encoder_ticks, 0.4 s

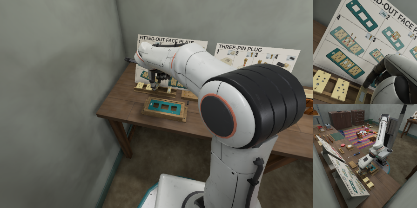R joints -35 15 98 -53 55 57, 624 290 80, 1 1 -100, 97 -25 1, 30, tips 21 32 177, 22 103 178, 9 63 90, -14 59 80, -31 59 73. Torso joints 342. Base. Camera 18 173 606, 65 13 -75, 20 -98 0
1648,2217,3163,1443,2679,2693,30,21,32,177,22,103,178,9,63,90,-14,59,80,-31,59,73,342,0,0,2048

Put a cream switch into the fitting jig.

1640,2058,3357,1455,2613,2692,15,21,42,175,23,94,176,9,64,89,-15,62,79,-30,59,73,342,0,0,2048
